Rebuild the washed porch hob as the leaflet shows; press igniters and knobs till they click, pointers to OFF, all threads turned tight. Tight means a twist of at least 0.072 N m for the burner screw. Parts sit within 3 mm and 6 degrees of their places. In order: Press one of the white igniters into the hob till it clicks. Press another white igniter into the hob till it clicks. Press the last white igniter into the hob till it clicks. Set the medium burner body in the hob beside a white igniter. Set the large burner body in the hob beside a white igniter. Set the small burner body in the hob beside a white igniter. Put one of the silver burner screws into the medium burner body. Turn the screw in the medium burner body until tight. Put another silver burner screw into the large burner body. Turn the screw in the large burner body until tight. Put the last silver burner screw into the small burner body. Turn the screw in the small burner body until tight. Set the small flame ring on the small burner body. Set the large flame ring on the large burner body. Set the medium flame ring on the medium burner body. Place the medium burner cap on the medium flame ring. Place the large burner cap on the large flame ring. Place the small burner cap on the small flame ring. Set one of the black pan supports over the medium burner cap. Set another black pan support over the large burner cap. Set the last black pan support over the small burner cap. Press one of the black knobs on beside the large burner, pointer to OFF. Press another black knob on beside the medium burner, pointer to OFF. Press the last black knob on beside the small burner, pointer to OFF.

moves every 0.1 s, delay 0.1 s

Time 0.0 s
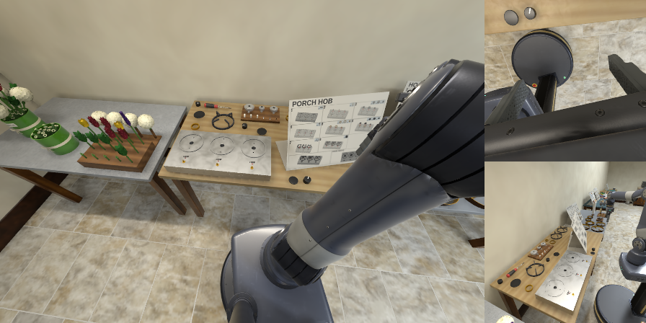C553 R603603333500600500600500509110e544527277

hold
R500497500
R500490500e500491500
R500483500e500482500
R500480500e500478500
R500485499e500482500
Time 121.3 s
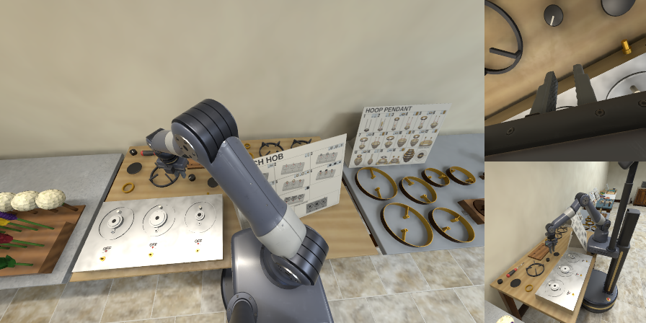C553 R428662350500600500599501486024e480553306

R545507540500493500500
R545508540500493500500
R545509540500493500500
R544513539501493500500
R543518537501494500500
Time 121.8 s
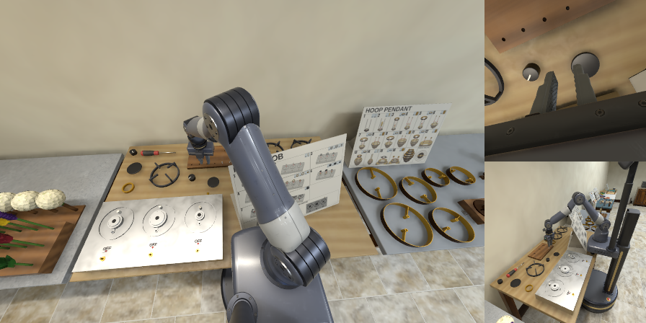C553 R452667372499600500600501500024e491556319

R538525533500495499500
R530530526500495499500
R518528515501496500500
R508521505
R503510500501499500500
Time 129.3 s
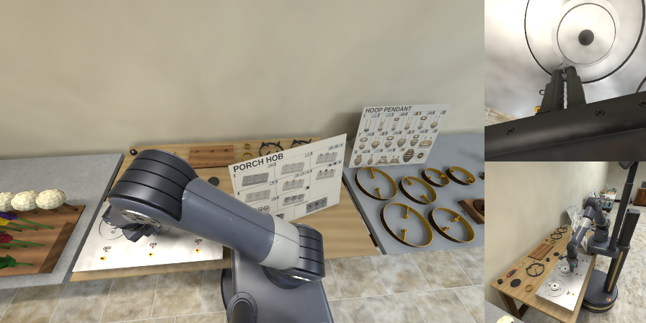C553 R406677289501600500565499576007e462557278

R500501499500544501500
R499500499500552501500
R499500499500552500500
R498500500501552500500
R498500500501552500500
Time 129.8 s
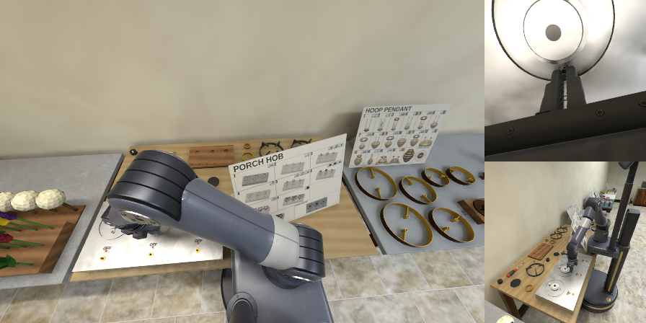C553 R405677288500600500600500497007e462557277

R498500501500553500500
R498500501500549500510
R499500501501530500505
R501501501501511501500
R501500500500502501500
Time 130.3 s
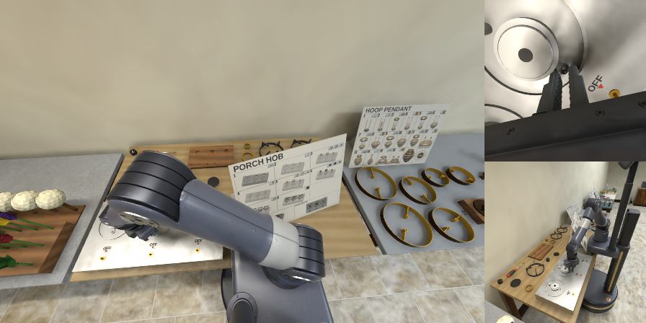C553 R404677289500600500576500435012e462558277

R501499500500496500500
R502499499500477500500
R503500498500458500500
R504501499499450500500
R504501500499448500500
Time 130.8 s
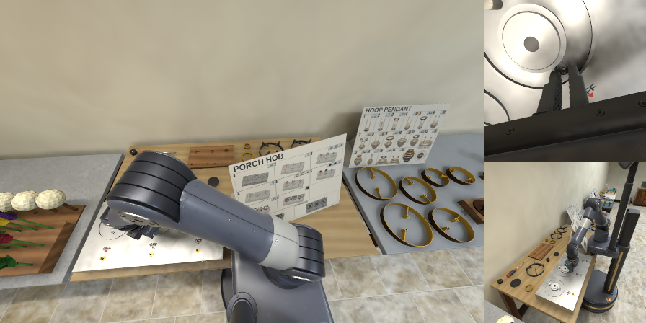C553 R404677288500600500598500482012e462558277

R504500501500446500500
R504499501500443500500
R504499501499442500500
R503499501499449500496
R501500500500489500500
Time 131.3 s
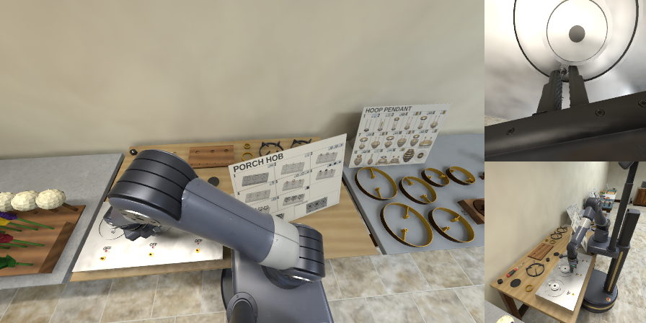C553 R406677289500600500567500575009e462557278

R500500499500535500500
R499500499500556500500
R498500499501559500500
R498500500501560500500
R498500501500560500500
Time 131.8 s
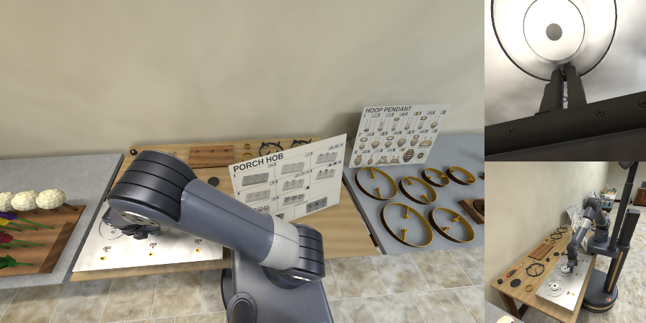C553 R405678288500600500600500495008e462558277

R498499501500560500500
R499499502501552500504
R501499501500510500500
R502499499500466500500
R503499499500444501500
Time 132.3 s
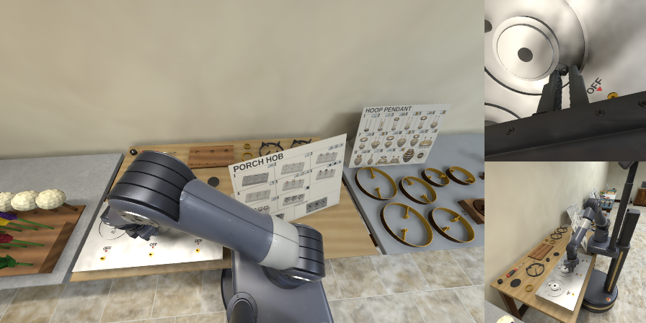C553 R404677288500600500590500456012e461558277

R504500499500441501500
R505500500499441500500
R504499500499440500500
R504499501500442500500
R503499502500450500496
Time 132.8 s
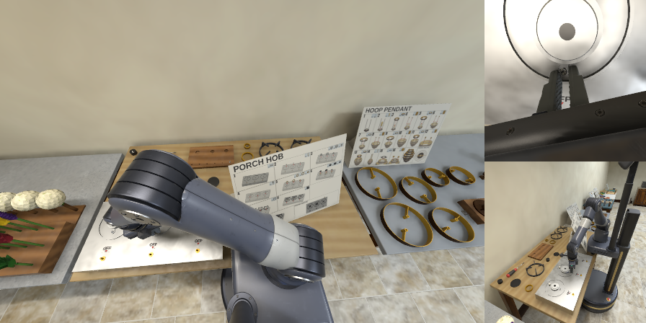C553 R406677288500600500579500562012e462557278

R501499501500490500500
R500499500500534500500
R498499499501556500497
R498499499501560500500
R498499500500561500500
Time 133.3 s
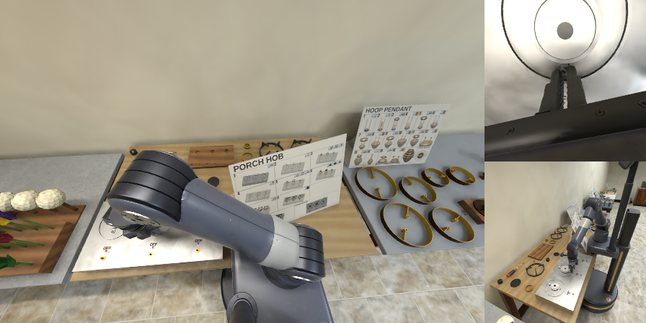C553 R405678288500600500598500518008e462557277

R498499501500560500500
R498499502501560500500
R499499502501551500504
R501499501500510500500
R503499500500465500500
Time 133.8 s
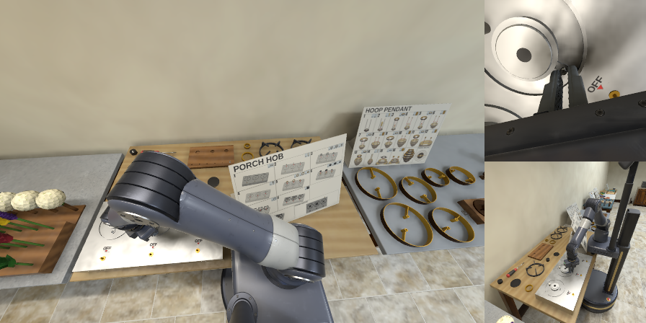C553 R404677288500600500580500441012e461558278

R504500499500445500500
R504500499500440500500
R504499500499441500500
R504499500499441500500
R504499501500441500500
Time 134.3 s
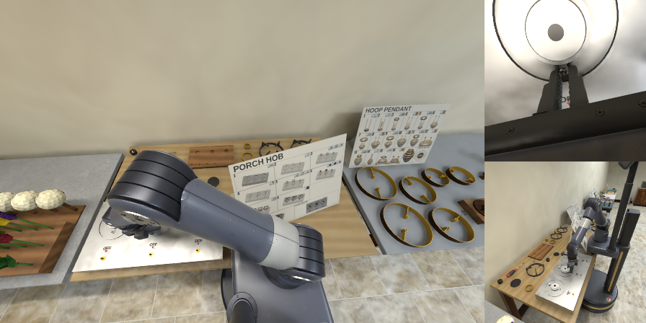C553 R405677288500600500591500542012e462557277

R503500502500449500496
R501500501500489500500
R499499499500534500500
R499499499500556500500
R498499499500558500500
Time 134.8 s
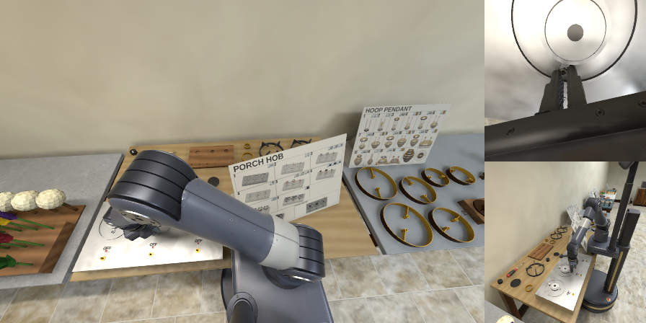C553 R405678288500600500593500538008e462557278

R498499500501559500500
R498499501501559500500
R498499501501559500500
R499499502500551500504
R501499501500511500500
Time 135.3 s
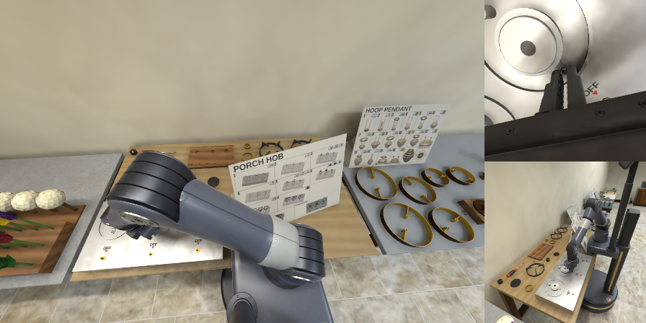C553 R404678288501600500578499438012e461558278

R502499499500466501500
R503499498500444501500
R504499499500441500500
R505500500500440500500
R505500501500441500500
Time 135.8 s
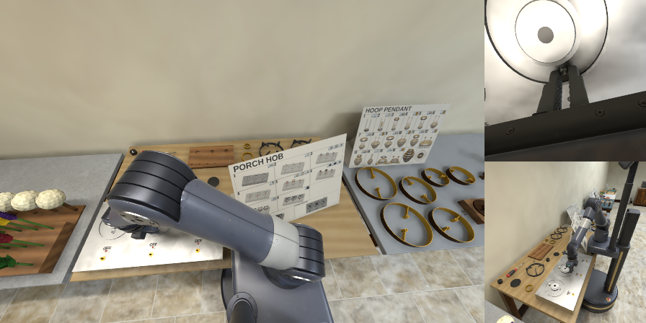C553 R405678288500600500598500521012e462557277

R504499502499440500500
R503499502499448500496
R501499500500490500500
R500499499501534500500
R499499498500555500500
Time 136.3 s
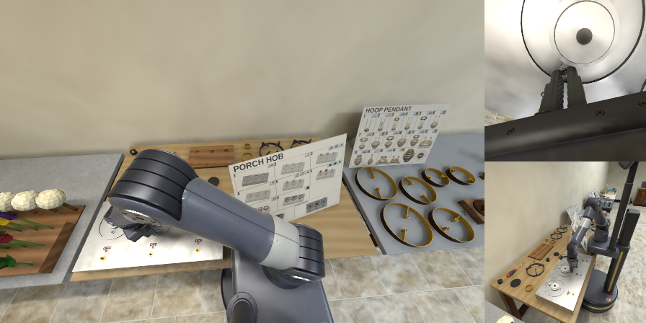C553 R406677288500600500581500558008e462557277

R498499499500560500500
R498499500500560500500
R498499500501560500500
R498499501501560500500
R499499501500551500504
